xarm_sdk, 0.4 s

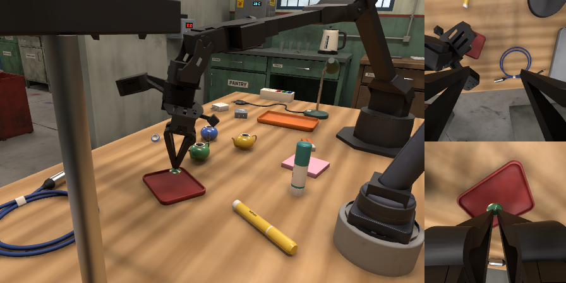R 322 45 48, 10 16 -98, -64 76 6, 5. L 320 147 266, 1 0 -100, 2 100 0, 66. Camera -7 396 276, 54 -76 -37, -81 -59 4
right.set_servo_cartesian([321.6, 45.4, 47.8, 176.6, 10.5, -140.5])
right.set_gripper_position(59)
left.set_servo_cartesian([319.7, 146.5, 265.8, 179.9, 0.5, 178.8])
left.set_gripper_position(850)

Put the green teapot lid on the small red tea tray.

right.set_servo_cartesian([320.4, 53.2, 26.9, 176.4, 10.9, -139.5])
right.set_gripper_position(16)
left.set_servo_cartesian([319.9, 146.6, 265.7, 179.9, 0.6, 178.8])
